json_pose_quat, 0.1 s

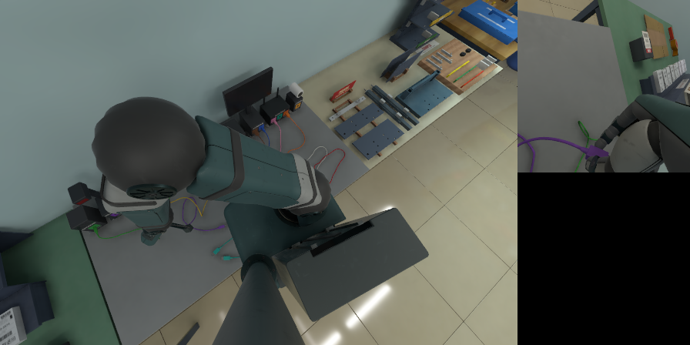R 206 430 183, 49 -6 -87, -41 87 -28, 4, tips 15 33 124, 16 59 126, 7 45 63. Base. Head -24 69. Camera -9 150 903, 33 -15 -93, -41 -91 0
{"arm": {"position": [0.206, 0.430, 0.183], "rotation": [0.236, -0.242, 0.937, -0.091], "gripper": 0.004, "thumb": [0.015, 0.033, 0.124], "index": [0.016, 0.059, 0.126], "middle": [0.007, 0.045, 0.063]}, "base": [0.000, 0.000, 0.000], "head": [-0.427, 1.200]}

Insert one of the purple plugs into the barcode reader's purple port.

{"arm": {"position": [0.215, 0.443, 0.135], "rotation": [0.215, -0.160, 0.962, -0.051], "gripper": 0.000, "thumb": [0.016, 0.042, 0.121], "index": [0.017, 0.049, 0.123], "middle": [0.007, 0.045, 0.064]}}
